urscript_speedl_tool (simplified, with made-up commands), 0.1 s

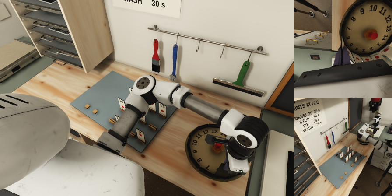R 246 647 256, 0 100 1, 16 -1 99, 2. Base. Camera 844, -4 74 67, 100 5 0

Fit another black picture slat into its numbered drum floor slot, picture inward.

speedl(in_tool([-0.001, 0.000, 0.025, 0.00, 0.00, 0.00]), a=5)
rq_move(255)
set_base([0.000, 0.000, 0.00])
